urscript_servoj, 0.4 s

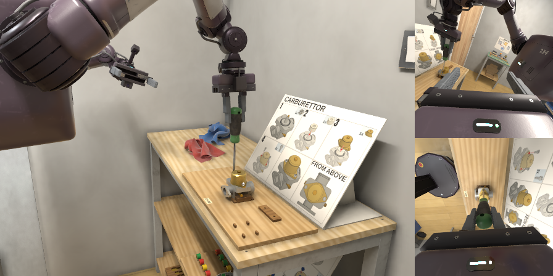R joints 128 7 -134 80 -68 42 -102, 549 -111 234, -3 -13 -99, 97 -23 0, 32. L joints 13 68 -3 112 -63 63 -118, 391 178 327, -14 -99 -7, -94 11 33, 110. Torso joints 739. Base. Camera -20 -769 427, 56 78 -28, 81 -58 1
servoj([2.2328, 0.1229, -2.3411, 1.4016, -1.1830, 0.7260, -1.7843]) # right
rq_move(180) # right
servoj([0.2303, 1.1927, -0.0540, 1.9463, -1.1015, 1.0981, -2.0594]) # left
rq_move(0) # left
set_torso([0.739])
set_base([0.000, 0.000, 0.0000])

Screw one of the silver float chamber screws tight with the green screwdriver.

servoj([2.1873, 0.1256, -2.3111, 1.3392, -1.2461, 0.7382, -1.6024]) # right
rq_move(255) # right
servoj([0.2333, 1.1926, -0.0569, 1.9445, -1.1018, 1.0984, -2.0596]) # left
set_base([0.000, 0.000, -0.0001])
